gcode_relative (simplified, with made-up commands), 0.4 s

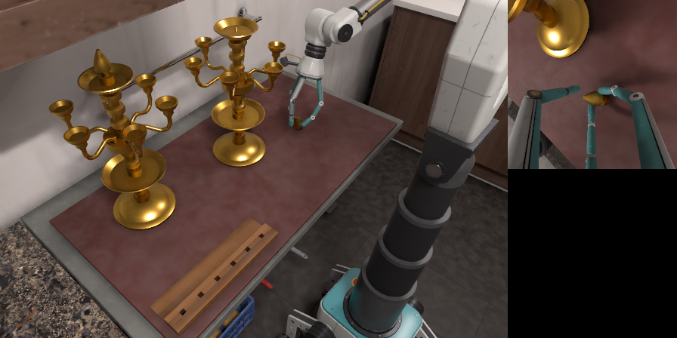R 456 -73 58, -6 33 -94, 15 -93 -34, 39, tips 0 -34 200, 19 9 202, -20 9 202. Base. Camera -116 705 791, 50 -51 -70, -71 -70 1

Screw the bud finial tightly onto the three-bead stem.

G91 G1 X2.3 Y-11.9 Z-1.1 A0.0 B0.0 C0.0 S23.9
